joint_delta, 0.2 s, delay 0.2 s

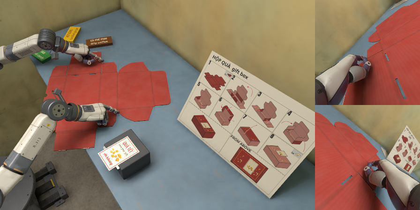R joints 37 37 -36 99 22 -67 38, 655 -246 792, 21 0 -98, 98 -3 21, 0, tips 38 83 86, 22 116 120, 5 40 64, -10 37 59, -21 38 54. L joints 42 15 -31 83 17 -66 21, 708 117 793, 21 -4 -98, -96 17 -21, 0, tips 38 -83 86, 23 -118 119, 6 -40 64, -10 -38 59, -21 -38 55. Torso joints 586. Camera 572 -894 1604, 30 58 -76, 89 -46 -1

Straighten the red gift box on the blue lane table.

R519478489471503508482500t500500500i501499501m500499501r500500500l500500500 L425548514645490440530500t500501500i499510505m500500500r500500500l501500500
